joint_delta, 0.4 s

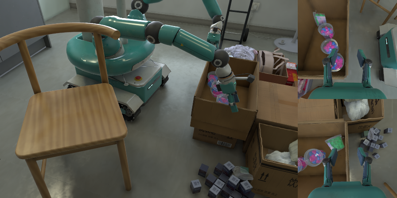R joints 2 74 34 -19 46 -5, 780 -206 345, 45 6 -89, 14 -99 0, 58. L joints 19 49 91 42 52 48, 546 160 352, 11 -78 -62, -99 -14 0, 58. Torso joints 33. Camera 820 -1068 1010, -37 68 -63, 88 48 0

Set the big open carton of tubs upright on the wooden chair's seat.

R512540492496466499500 L514548483511482465500
